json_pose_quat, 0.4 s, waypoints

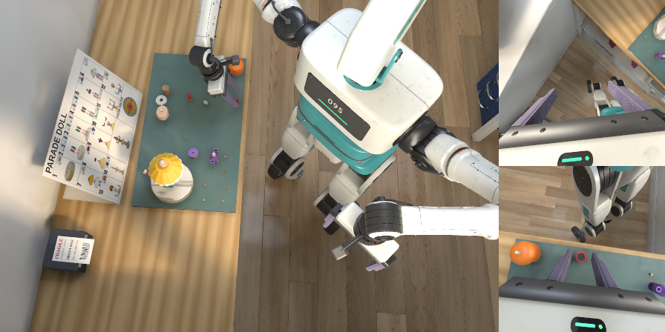R 164 -353 59, -27 28 -92, 73 69 0, 48. L 357 258 403, 0 0 -100, 0 -100 0, 128. Base. Camera 663 206 1436, -24 -23 -94, -73 69 2
{"right": {"position": [0.164, -0.353, 0.059], "rotation": [0.183, -0.387, -0.900, -0.079], "gripper": 0.048}, "left": {"position": [0.357, 0.258, 0.403], "rotation": [0.000, -1.000, 0.000, 0.000], "gripper": 0.128}, "base": [0.000, 0.000, 0.000]}

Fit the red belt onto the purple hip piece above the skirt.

{"right": {"position": [0.162, -0.352, 0.036]}}
